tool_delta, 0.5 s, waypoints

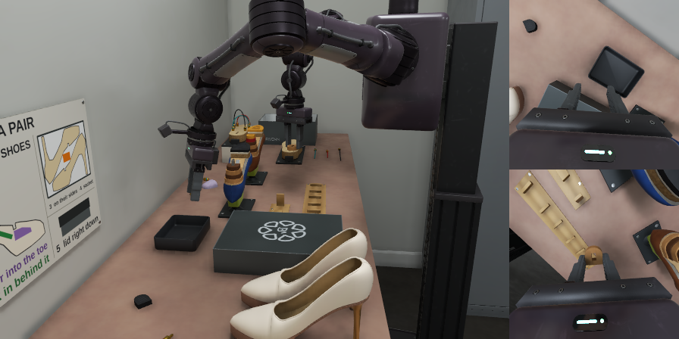R 121 333 1363, 0 100 0, -78 0 63, 31. L -156 353 979, -19 98 -5, -28 -1 96, 49. Base. Camera 507, -1 29 96, 100 2 0

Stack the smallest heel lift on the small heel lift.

R649529464500500456492 L562403543490488578500 B501500500
